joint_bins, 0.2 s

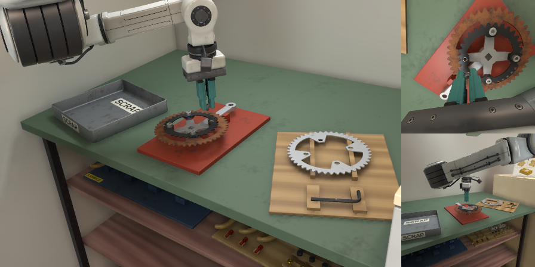R joints -77 71 88 107 -72 -97 -98, 718 146 99, 0 0 -100, -93 36 0, 11. Torso joints 524. Base. Camera 131 -680 575, 49 72 -48, 80 -60 -9

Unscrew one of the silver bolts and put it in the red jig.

125 132 128 117 125 132 168 1 128 128 128 128
